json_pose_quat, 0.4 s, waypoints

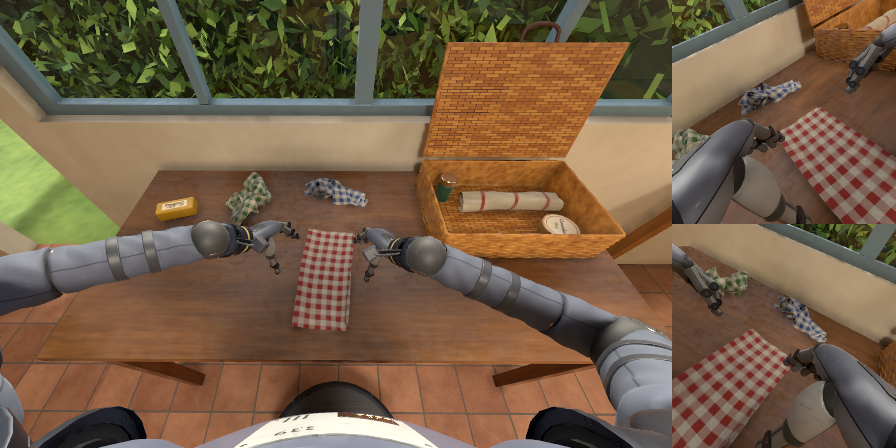R 469 -69 109, -1 34 -94, 98 18 5, 95, tips 15 -8 124, 21 102 125, 4 102 126, -13 102 122, -27 98 106. L 486 132 111, -7 -33 -94, -94 34 -5, 95, tips 15 8 124, 21 -102 126, 4 -102 125, -12 -102 121, -28 -102 104. Base. Head 0 52. Camera 125 0 693, 62 0 -79, 0 -100 0
{"right": {"position": [0.469, -0.069, 0.109], "rotation": [0.116, -0.629, -0.758, -0.130], "gripper": 0.095, "thumb": [0.015, -0.008, 0.124], "index": [0.021, 0.102, 0.125], "middle": [0.004, 0.102, 0.126], "ring": [-0.013, 0.102, 0.122], "little": [-0.027, 0.098, 0.106]}, "left": {"position": [0.486, 0.132, 0.111], "rotation": [0.124, 0.562, -0.809, 0.119], "gripper": 0.095, "thumb": [0.015, 0.008, 0.124], "index": [0.021, -0.102, 0.126], "middle": [0.004, -0.102, 0.125], "ring": [-0.012, -0.102, 0.121], "little": [-0.028, -0.102, 0.104]}, "base": [0.000, 0.000, 0.000], "head": [0.001, 0.907]}

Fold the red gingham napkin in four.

{"right": {"position": [0.469, -0.040, 0.067], "rotation": [0.088, -0.659, -0.739, -0.113], "thumb": [0.015, -0.009, 0.124], "index": [0.021, 0.102, 0.126], "ring": [-0.013, 0.103, 0.122], "little": [-0.028, 0.101, 0.104]}, "left": {"position": [0.480, 0.106, 0.068], "rotation": [0.096, 0.605, -0.783, 0.108], "gripper": 0.094, "ring": [-0.012, -0.102, 0.122]}}
